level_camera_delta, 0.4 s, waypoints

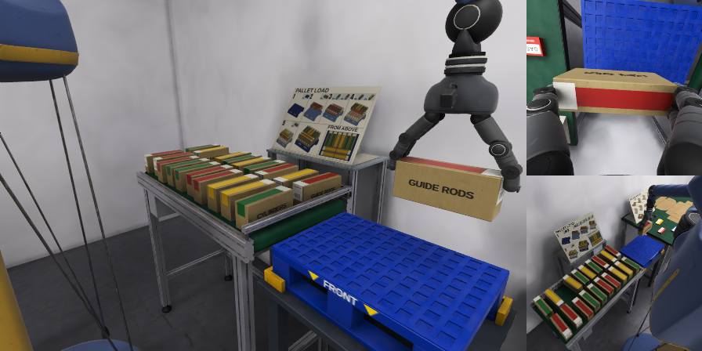R 352 166 534, 0 100 0, -65 0 76, 152, tips 0 -97 173, 15 100 172, -15 99 172. Base. Camera 372, -1 30 96, 100 2 0

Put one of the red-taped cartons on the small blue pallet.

R499497501t500530510i500474510m500474509 B500500500
